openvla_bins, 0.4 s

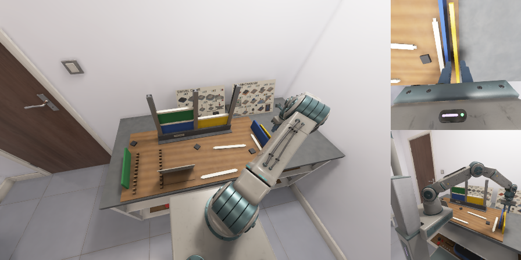R 547 0 894, 0 65 76, 97 -19 16, 20. Base. Head -11 49. Camera 855, 0 -65 -76

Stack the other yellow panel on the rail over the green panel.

129 155 160 126 128 131 46 128 128 128 128 128
